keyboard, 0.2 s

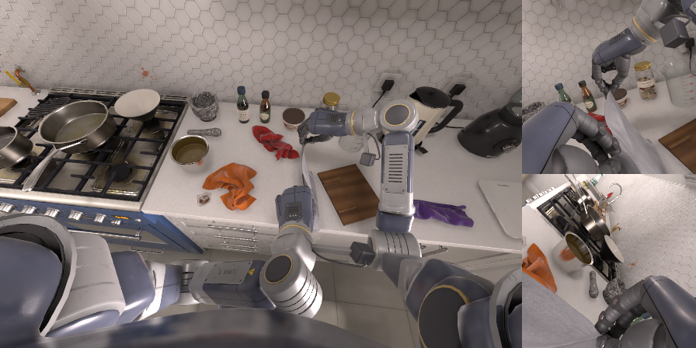R 136 448 409, -25 91 33, -92 -33 21, 0, tips 16 45 122, 24 54 125, 6 52 124, -10 43 56, -22 42 51. L 115 448 197, 36 87 35, 12 33 -94, 0, tips 16 -46 122, 24 -53 125, 6 -52 124, -10 -43 56, -22 -42 50. Base. Head 6 57. Camera 1095, 0 84 54, 100 0 0

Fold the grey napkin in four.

R> a15 f13 w2 q1 l1 L> a16 f13 w2 k1 q1 j1
